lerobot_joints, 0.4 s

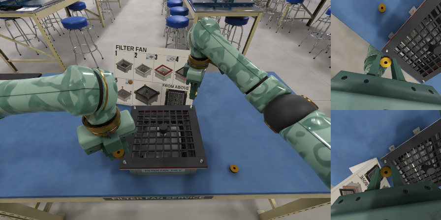R joints 78 10 -52 66 114 -146 -149, 583 -108 191, 0 -1 -100, -94 35 0, 27. L joints 89 38 -80 132 130 -122 164, 339 127 189, 0 0 -100, 48 -88 0, 29. Torso joints 333. Base. Head 0 46. Camera 149 0 550, 69 0 -72, 0 -100 0
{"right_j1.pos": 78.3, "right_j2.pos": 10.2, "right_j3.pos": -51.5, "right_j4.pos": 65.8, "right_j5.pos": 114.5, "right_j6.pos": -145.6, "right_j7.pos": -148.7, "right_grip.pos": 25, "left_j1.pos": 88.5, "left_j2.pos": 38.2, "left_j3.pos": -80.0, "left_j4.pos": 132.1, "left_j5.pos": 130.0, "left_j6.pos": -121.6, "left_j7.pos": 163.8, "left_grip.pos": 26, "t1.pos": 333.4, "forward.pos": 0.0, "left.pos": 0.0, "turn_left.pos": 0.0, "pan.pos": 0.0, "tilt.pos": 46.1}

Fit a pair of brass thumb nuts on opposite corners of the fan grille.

{"right_j1.pos": 72.7, "right_j2.pos": 9.0, "right_j3.pos": -48.9, "right_j4.pos": 64.8, "right_j5.pos": 104.1, "right_j6.pos": -140.2, "right_j7.pos": -155.6, "right_grip.pos": 16, "left_j1.pos": 81.2, "left_j2.pos": 38.3, "left_j3.pos": -81.6, "left_j4.pos": 130.4, "left_j5.pos": 120.4, "left_j6.pos": -119.9, "left_j7.pos": 160.2, "left_grip.pos": 17, "t1.pos": 333.4, "forward.pos": 0.1, "left.pos": 0.1, "turn_left.pos": 0.0, "pan.pos": 0.0, "tilt.pos": 46.1}
